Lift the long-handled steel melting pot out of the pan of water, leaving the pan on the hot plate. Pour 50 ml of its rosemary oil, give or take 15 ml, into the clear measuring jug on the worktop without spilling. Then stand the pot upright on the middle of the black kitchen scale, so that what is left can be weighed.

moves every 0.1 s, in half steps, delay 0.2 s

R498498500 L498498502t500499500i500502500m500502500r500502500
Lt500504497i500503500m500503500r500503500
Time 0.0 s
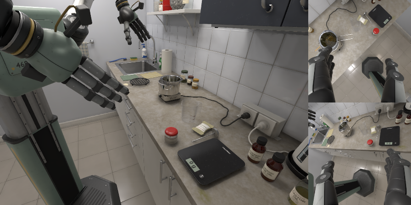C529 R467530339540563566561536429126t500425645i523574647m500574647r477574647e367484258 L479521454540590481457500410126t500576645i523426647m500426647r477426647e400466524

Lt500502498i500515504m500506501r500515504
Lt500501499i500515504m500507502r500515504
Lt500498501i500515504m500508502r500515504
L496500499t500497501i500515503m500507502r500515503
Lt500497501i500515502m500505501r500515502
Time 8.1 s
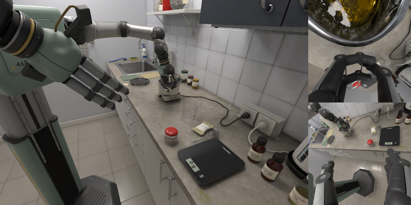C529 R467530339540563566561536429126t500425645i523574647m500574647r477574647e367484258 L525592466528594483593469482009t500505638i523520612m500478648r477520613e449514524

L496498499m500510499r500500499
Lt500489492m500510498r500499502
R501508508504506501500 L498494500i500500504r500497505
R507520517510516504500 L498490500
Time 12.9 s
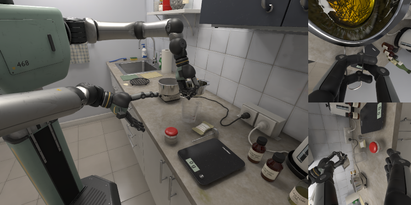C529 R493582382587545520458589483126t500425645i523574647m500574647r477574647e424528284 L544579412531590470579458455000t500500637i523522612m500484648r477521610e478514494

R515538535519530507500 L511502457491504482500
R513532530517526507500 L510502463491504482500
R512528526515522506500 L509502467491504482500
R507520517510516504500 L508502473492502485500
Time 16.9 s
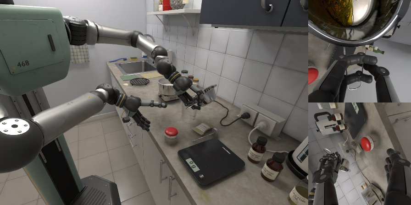C529 R499595393587550500451585517126t500425645i523574647m500574647r477574647e430550306 L548581396564556447547417469000t500500637i523522612m500484648r477521610e471526503

L494496501497500493500
hold
hold
hold
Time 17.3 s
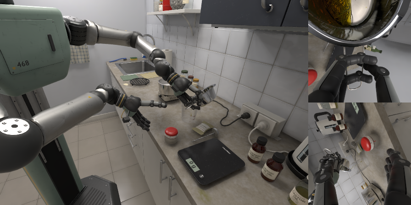C529 R499595393587550500451585517126t500425645i523574647m500574647r477574647e430550306 L548581397566552446543414471000t500500637i523522612m500484648r477521610e469527505

hold
L496496499500500498500
L496494499501500496500
L494494499501500496500
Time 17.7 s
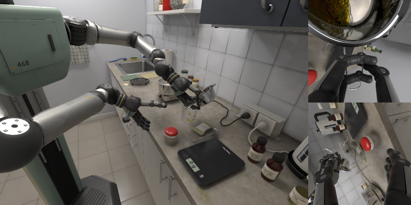C529 R499595393587550500451585517126t500425645i523574647m500574647r477574647e430550306 L548581396566551446543414471000t500500637i523522612m500484648r477521610e469527505

L494496499499500496500
L494496499499500496500
L496496501501500496500
L496496499
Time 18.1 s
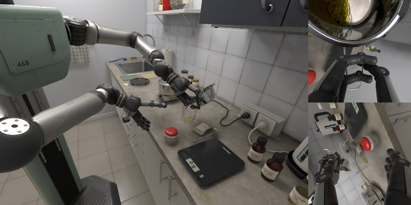C529 R499595393587550500451585517126t500425645i523574647m500574647r477574647e430550306 L548580397568549445541413473000t500500637i523522612m500484648r477521610e468528506

hold
hold
hold
L496496499500500498500
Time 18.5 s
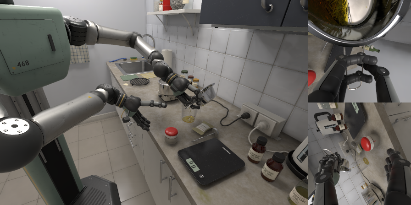C529 R499595393587550500451585517126t500425645i523574647m500574647r477574647e430550306 L547580397568548445540412473000t500500637i523522612m500484648r477521610e468528506

L496496501501500496500
L496496501501500496500
L496494499499500496500
L496496499499500496500
